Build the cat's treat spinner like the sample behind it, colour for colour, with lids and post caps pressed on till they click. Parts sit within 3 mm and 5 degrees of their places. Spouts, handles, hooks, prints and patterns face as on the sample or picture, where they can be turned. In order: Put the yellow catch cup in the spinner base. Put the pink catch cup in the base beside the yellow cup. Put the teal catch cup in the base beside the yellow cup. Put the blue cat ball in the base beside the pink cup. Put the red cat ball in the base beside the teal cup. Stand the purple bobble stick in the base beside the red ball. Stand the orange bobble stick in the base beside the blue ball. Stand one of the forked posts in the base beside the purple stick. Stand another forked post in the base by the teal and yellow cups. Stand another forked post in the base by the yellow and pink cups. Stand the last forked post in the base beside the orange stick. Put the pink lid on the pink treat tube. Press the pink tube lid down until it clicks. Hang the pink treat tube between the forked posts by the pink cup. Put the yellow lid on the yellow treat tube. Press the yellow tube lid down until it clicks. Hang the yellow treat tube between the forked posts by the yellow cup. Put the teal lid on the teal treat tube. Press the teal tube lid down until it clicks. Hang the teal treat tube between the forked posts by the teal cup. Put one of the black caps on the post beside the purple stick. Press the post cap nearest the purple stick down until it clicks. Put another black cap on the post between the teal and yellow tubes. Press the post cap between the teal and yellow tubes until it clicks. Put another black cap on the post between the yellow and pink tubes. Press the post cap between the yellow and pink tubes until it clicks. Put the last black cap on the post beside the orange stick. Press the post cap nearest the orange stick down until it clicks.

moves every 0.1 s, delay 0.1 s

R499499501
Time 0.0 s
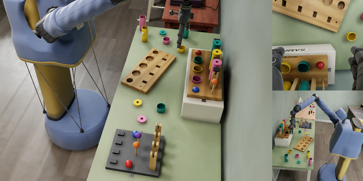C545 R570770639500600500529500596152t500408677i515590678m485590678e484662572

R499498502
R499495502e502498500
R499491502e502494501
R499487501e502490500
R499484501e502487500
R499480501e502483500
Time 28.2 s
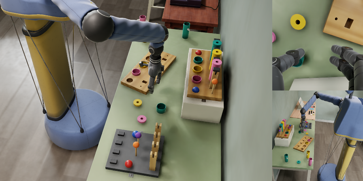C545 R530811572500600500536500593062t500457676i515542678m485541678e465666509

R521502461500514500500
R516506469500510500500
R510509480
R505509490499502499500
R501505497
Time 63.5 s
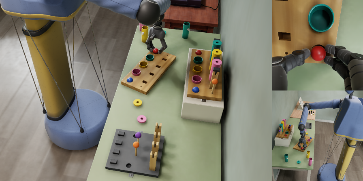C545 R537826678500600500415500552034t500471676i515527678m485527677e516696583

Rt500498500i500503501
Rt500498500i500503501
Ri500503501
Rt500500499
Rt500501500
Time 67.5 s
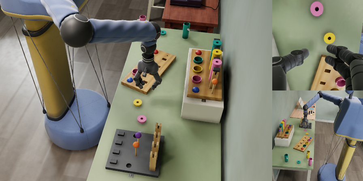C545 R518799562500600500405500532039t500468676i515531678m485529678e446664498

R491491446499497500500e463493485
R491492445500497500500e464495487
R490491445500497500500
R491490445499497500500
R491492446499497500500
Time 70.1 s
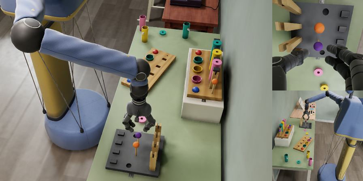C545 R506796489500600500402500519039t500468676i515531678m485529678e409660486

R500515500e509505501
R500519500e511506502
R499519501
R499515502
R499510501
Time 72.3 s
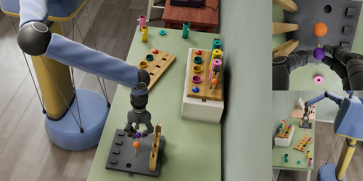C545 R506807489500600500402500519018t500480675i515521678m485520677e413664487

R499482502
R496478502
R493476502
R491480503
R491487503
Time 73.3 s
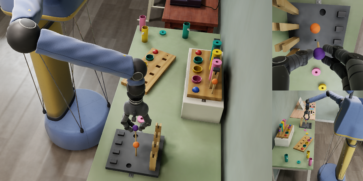C545 R503795489500600500402500519018t500480675i515521678m485520677e406660486

R505485523e507493501
R509487535500501500500
R513490547500502500500
R515494553500503501500
R516496555501503501500e530498506
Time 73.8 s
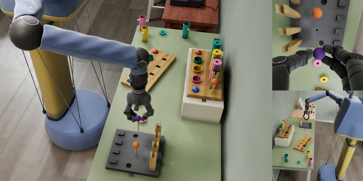C545 R508790505500600500402500521018t500480675i515521678m485520677e413658487

R516497557501503500500
R515498557501503500500
R514498556501504500500
R515499556501504500500e537500512
R515499557500503500500
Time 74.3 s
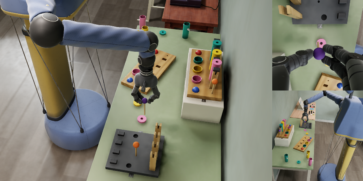C545 R515789531500600500404500526018t500480675i515521678m485520677e427658490

R516498557500503501500
R515499556501503501500
R515499556501503500500e539503518
R514499556501503500500
R515498557501504500500
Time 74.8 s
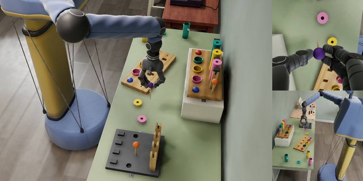C545 R524790560499600501405499532018t500480675i515521678m485520677e448658499

R515500556500504500500
R516499556500503500500
R515499556501503500500e539503528
R515499557501503500500
R515498555500503500500
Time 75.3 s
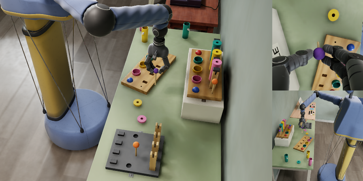C545 R533790591499600501408498539018t500480675i515521678m485520677e475661516

R515498556500503500500
R515499556501503499500e537507535
R515500557501504499500t500518493i500484494m500485494e535506536
R516499556501504500500e535507539
R515499556501503500500e533509540
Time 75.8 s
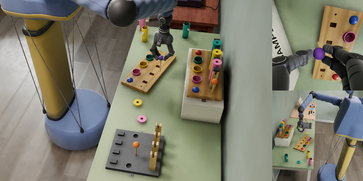C545 R542790620499600502410498544018t500479675i515521678m485520677e494664536

R515498556500503500500e532507543
R514500555500503500500e530508544
R515500556501503499500e527509543
R515502555501503499500
R514504554500503500500
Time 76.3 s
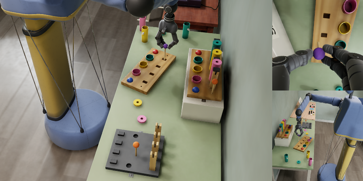C545 R550790646498600502413498549018t500479676i515521678m485520677e507666554

R513507549500503500500
R511509541
R507511526
R503510514
R500506506
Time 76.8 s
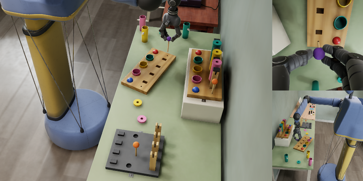C545 R556795668498600502415497552018t500479676i515521678m485520677e516672574

hold
hold
hold
R499503501
R499508501
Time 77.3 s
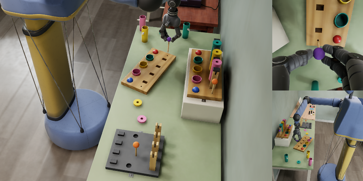C545 R556797669499600502415497552018t500479676i515521678m485520677e517674575

R498511500e500507502
R498510500e500504501
R499505501e500503501
hold
hold
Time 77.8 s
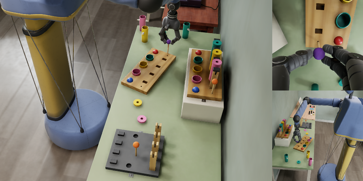C545 R556801669498600502415497552018t500479676i515521678m485520677e517675576

hold
R499499501
hold
hold
R499499501
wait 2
R499502500
R499505500
R499506501
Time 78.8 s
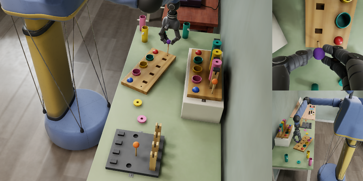C545 R556802669499600502415497552018t500479676i515521678m485520677e517676576

R500505501
R500505501
R499507501
hold
hold
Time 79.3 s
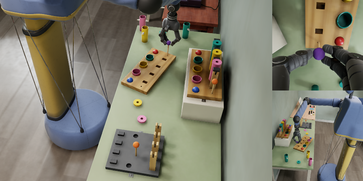C545 R556803669499600503415498552018t500479675i515520677m485520677e517677576

Rt500519492m500487496
Ri500482494m500492498
Rt500514494i500486495m500494498
Rt500505498i500495498m500498499
Rt500499500i500501500m500501500
Rt500498500i500502500m500502500
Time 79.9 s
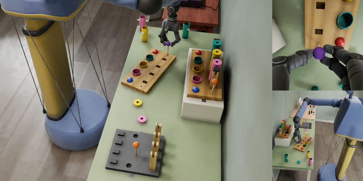C545 R556805669498600503415497552019t500478676i515523678m485517676e517678576

R499499501
R499494501499500499500
R498488501498500497500
R496482501495500492500
R495481502492499487500
R495483503491499487500t500499500i500499500m500502500e509470520
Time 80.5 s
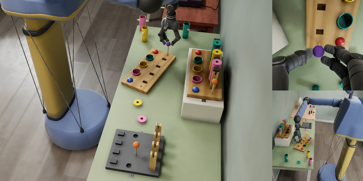C545 R556802668504600499415504552022t500477676i515525678m485519676e517675576

R496487502493500489500m500504501
R499491501495500494500t500498501m500504502
R499497500498500498500m500504502e503487508
hold
Rt500499500i500501500
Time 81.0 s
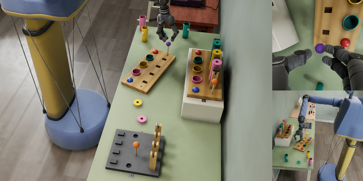C545 R555796668519598489416522550026t500475676i515524678m485523678e520662584

R498499502t500504500i500496500m500496500
Rt500505500
Rm500495500
Rt500505500i500495500m500495500
Rt500505500m500496500
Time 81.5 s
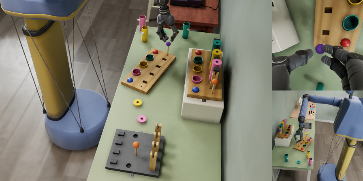C545 R555796668519598489416522550018t500479677i515520678m485519678e520662584

Rt500505500i500496500m500495500
Rt500505500i500495500m500495500
Rt500505500m500495500
Rt500505500i500495500m500495500
Rt500505500i500495500m500495500
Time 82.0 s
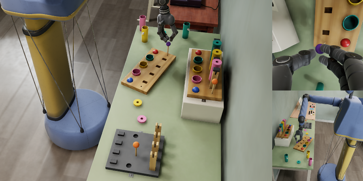C545 R555796668519598489416522550005t500486677i515514678m485513678e520662584

Rt500505500i500495500m500495500
Rt500503500i500495500m500496500
R499500501t500502499i500498499m500498499
R500503501t500508496i500493497m500493497
R500507501t500516493i500489495m500488495
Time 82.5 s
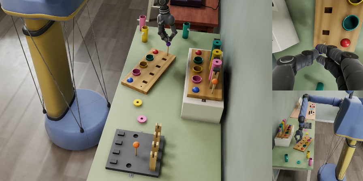C545 R555796668519598489416522550000t500492676i515508678m485507678e520663584

R500508504t500520490i500485493m500485493
R500507506t500513494i500491496m500490496
R499509506t500505497i500497499m500496498
R499513503t500508496i500495499m500494498
R499516501t500505498i500499500m500497499
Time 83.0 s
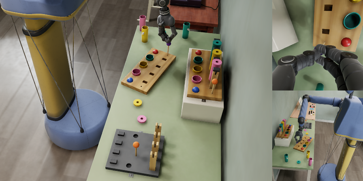C545 R555800670519597489416522550000t500494675i515504675m485504676e521666586

R499517500t500503499i500502501m500499500
R498517500
R498515500t500504498i500501501
R498514500t500504499i500502502m500501501
hold
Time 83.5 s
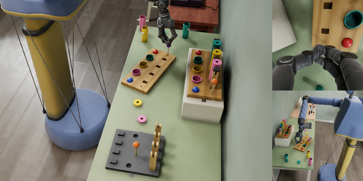C545 R555803670520597489416523550000t500492675i515502674m485503675e521668587

Ri500503503
hold
R498513499
R498507499
R498501499
R498495500
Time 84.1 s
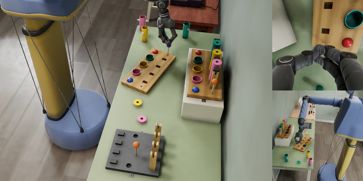C545 R555803670520597489416523550000t500492675i515502674m485503676e521668587

R498491500t500505498i500501501m500499500
R498491501t500505498
R498494501
Rt500506497i500498499m500496498
Ri500497499
